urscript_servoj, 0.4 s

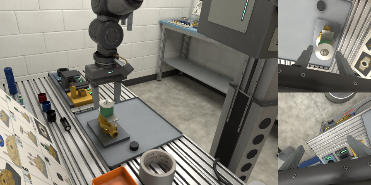R joints -39 139 36 130 -56 18 167, 412 -330 1129, 0 0 -100, 0 100 0, 110. L joints 99 7 -118 80 -65 13 91, 572 96 985, 0 0 -100, 96 29 0, 58. Torso joints 826. Base. Camera 656 652 1325, -28 -83 -48, -96 29 6
servoj([-0.6843, 2.4221, 0.6349, 2.2745, -0.9740, 0.3163, 2.9154]) # right
rq_move(0) # right
servoj([1.7328, 0.1206, -2.0619, 1.4047, -1.1292, 0.2353, 1.5909]) # left
rq_move(120) # left
set_torso([0.826])
set_base([0.000, 0.000, 0.0000])

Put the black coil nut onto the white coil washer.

servoj([-0.6837, 2.4257, 0.6376, 2.2769, -0.9735, 0.3168, 2.9213]) # right
servoj([1.7819, 0.2173, -2.0286, 1.5669, -1.1607, 0.2006, 1.6390]) # left
rq_move(136) # left
set_base([0.000, 0.000, 0.0003])
